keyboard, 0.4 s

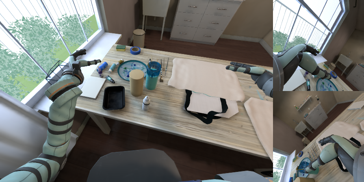R 343 245 299, -69 20 69, 71 36 61, 81, tips 13 -10 103, 18 89 104, 3 90 105. L -191 266 383, 54 21 82, 81 13 -57, 75, tips 13 5 104, 18 -82 106, 3 -83 105. Camera 632, 1 80 60, 100 -1 0

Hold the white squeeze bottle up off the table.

R> a28 f4 w17 i7 q10 l9 L> d54 f67 s16 k9 e6 j5 x12 thumb 0 -2 0 middle 0 1 0
